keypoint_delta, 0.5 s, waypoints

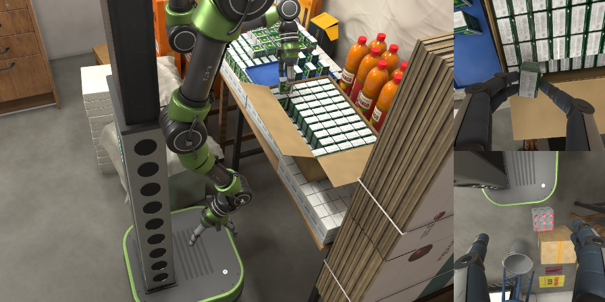R 20 1276 818, 0 100 0, 95 0 33, 126, tips 0 -75 146, 12 74 147, -12 74 147. L 255 940 1251, 7 100 3, 12 2 -99, 29, tips 0 24 144, 12 -23 146, -12 -23 146. Base. Camera 1976, 4 72 69, 100 -5 0

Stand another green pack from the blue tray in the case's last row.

R500500500i500500500m500500500 L513503471491497501480502468t500494498i500506499m500506498 B500500500
